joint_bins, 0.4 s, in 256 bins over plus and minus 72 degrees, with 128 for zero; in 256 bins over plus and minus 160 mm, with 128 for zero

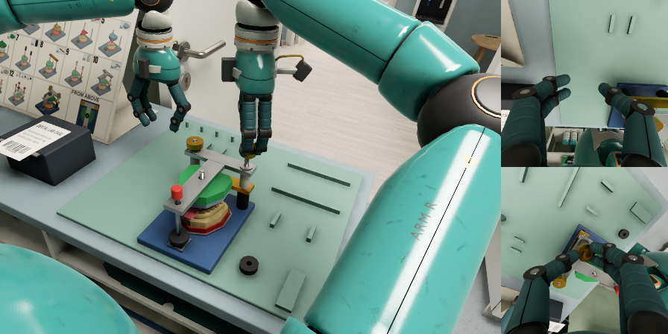R joints 139 49 -75 88 117 -105 -142, 470 -47 162, -5 -4 -100, -81 -58 6, 16, tips 0 -16 144, 12 16 146, -12 17 146. L joints 133 66 -81 93 -69 98 -32, 521 163 111, 0 0 -100, 0 -100 0, 41, tips 0 30 146, 12 -29 146, -12 -29 147. Torso joints 371. Base. Camera 24 -224 467, 75 29 -60, 41 -91 8

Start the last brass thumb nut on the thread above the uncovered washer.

126 126 127 127 127 127 128 1 128 128 128 128 128 128 128 128 128 128 128 128 128 128 128 128 84 128 128 128 128 128 128 128 128 128 128 128 128 128
